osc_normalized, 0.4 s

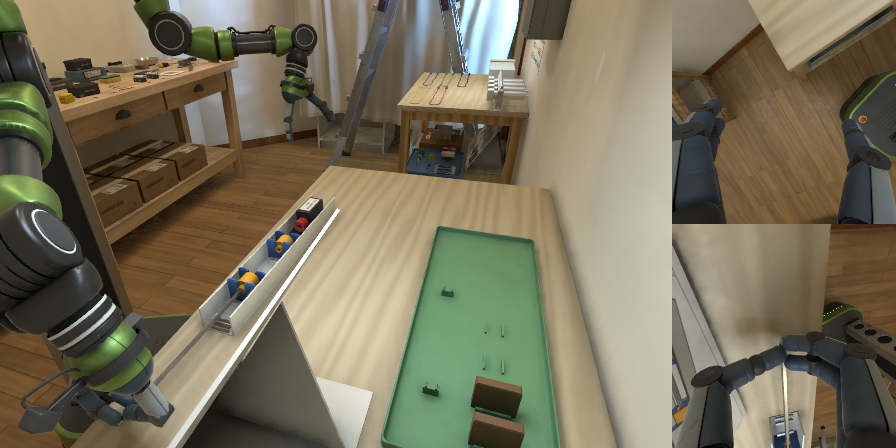R 324 -631 24, -14 12 -98, -91 38 18, 0, tips 0 -6 128, 12 7 130, -12 7 130. L 562 231 104, 29 -9 -95, -84 -49 -22, 126, tips 0 75 145, 12 -74 147, -12 -74 147. Base. Camera 557 -948 454, 5 86 -50, 100 -8 -2

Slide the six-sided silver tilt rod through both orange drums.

[0.035, 0.056, -0.002, -0.002, -0.011, -0.015, 1.00, 0.000, 0.000, 0.000, 0.000, 0.000, 0.000, 0.000, 0.000, 0.000, 0.000, 0.000, 0.000, 0.000, 0.000, 0.000, -1.00, 0.000, 0.000, 0.000, 0.000, 0.000, 0.000, 0.000, 0.000, 0.000, 0.000, 0.000, 0.000]
